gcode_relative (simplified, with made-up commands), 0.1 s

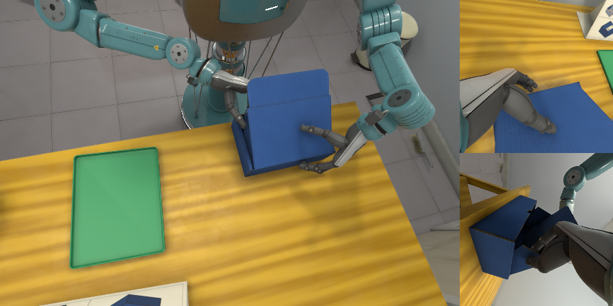R 452 -95 937, 91 12 -40, -6 99 16, 0, tips 16 32 124, 21 45 124, 5 47 123. L 547 33 924, -48 -67 -57, -77 0 64, 88, tips 15 5 124, 22 -98 126, 4 -98 125. Base. Camera 676 -268 1449, -28 19 -94, 25 96 12

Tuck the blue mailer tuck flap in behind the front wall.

T1 G91 G1 X0.0 Y0.0 Z0.0 A0.0 B0.0 C0.0 S0.3
T1 M100 (index) 0.0 2.2 0.0
T1 M100 (middle) 0.0 2.0 0.0
T2 G91 G1 X0.0 Y0.0 Z0.0 A0.0 B0.0 C0.0 S88.1
